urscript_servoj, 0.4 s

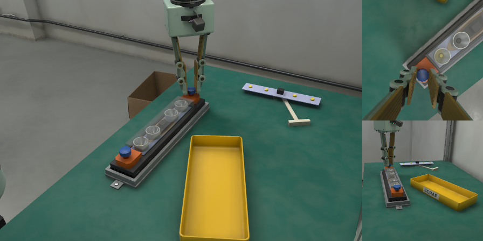R joints 44 42 114 -1 23 96, 526 -489 92, 0 0 -100, -64 77 0, 25. Torso joints 166. Camera -242 -914 578, 70 42 -57, 49 -87 -4
servoj([0.7764, 0.7385, 1.9979, -0.0099, 0.4059, 1.6821])
rq_move(219)
set_torso([0.166])

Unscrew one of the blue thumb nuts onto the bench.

servoj([0.7765, 0.7377, 2.0001, -0.0095, 0.4020, 1.0257])
rq_move(227)
